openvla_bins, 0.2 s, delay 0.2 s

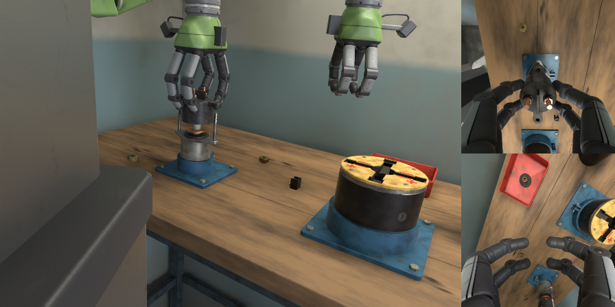R 211 -106 641, -8 94 33, -8 33 -94, 24, tips 18 -20 131, 18 20 131, -18 20 131, -18 -20 131. L -60 -95 647, -7 94 33, 57 -23 79, 43, tips 18 29 146, 18 -30 146, -18 -29 146, -18 29 146. Camera 274, 7 -94 -34

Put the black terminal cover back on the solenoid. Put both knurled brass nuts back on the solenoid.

128 128 128 128 128 128 63 128 122 133 128 135 133 128 134 133 128 122 133 128 128 128 128 128 128 57 128 128 128 128 129 128 128 128 128 128 127 128
